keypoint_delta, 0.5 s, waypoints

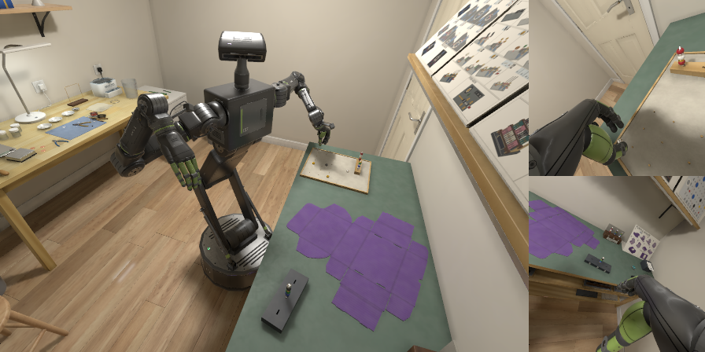R -212 493 643, 0 100 0, 72 0 -69, 96, tips 15 -12 123, 21 106 124, 4 106 125, -13 107 122, -28 104 102. L 399 754 1364, 1 100 0, -72 1 -70, 23, tips 14 -28 125, 24 -65 126, 6 -66 125, -10 -40 66, -21 -39 59. Base. Camera 835, 4 60 80, 100 -6 0

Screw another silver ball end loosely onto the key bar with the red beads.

R500500500500500500500500500 L486511532516500490481501512t500500500i500500500m500500500r500499499l500500499 B500500500
